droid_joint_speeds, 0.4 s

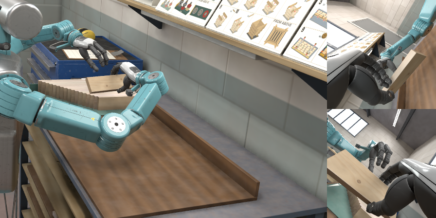R joints 82 22 -51 77 135 -65 -61, 519 33 207, -18 74 -65, -15 63 76, 51, tips 15 12 125, 21 78 125, 5 79 125. L joints 109 66 -72 131 92 -34 -2, 469 98 252, 46 -41 -78, -21 81 -55, 40, tips 15 -19 124, 21 -75 125, 4 -75 125. Torso joints 203. Base. Camera -123 -1660 696, 43 85 -31, 90 -42 10

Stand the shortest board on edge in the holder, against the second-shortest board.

[0.02, -0.15, -0.01, -0.12, 0.03, 0.02, -0.06, 0.62, 0.000, 0.000, 0.000, 0.000, 0.000, 0.000, 0.000, 0.000, 0.000, -0.02, 0.01, 0.01, 0.07, -0.15, 0.14, 0.20, 0.58, 0.000, 0.000, 0.000, 0.000, 0.000, 0.000, 0.000, 0.000, 0.000, -0.001, 0.000, 0.000, 0.000]
